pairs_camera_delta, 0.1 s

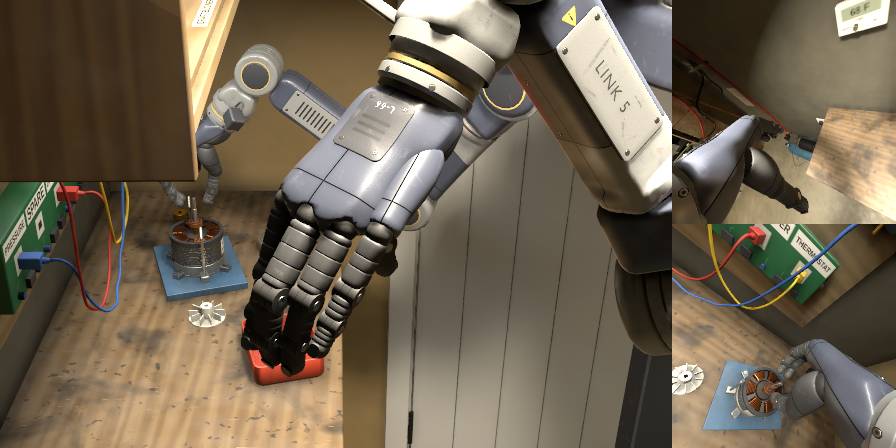R -227 -43 1486, 1 88 48, -100 -1 3, 29, tips 14 25 124, 23 69 125, 6 69 125, -10 40 66, -22 39 60. L -6 46 592, -7 84 53, 66 -36 66, 96, tips 15 12 123, 21 -106 124, 4 -106 125, -13 -107 122, -28 -104 102. Base. Camera 1678, 0 -88 -48

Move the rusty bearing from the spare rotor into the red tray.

R: position x=+0 y=+19 z=+10 thumb thumb_x=+0 thumb_y=+0 thumb_z=+0 index index_x=+0 index_y=+0 index_z=+0 little little_x=+0 little_y=+0 little_z=+0 | L: position x=+0 y=+0 z=+0 | base forward=+0 left=+0 turn_left=+0.0
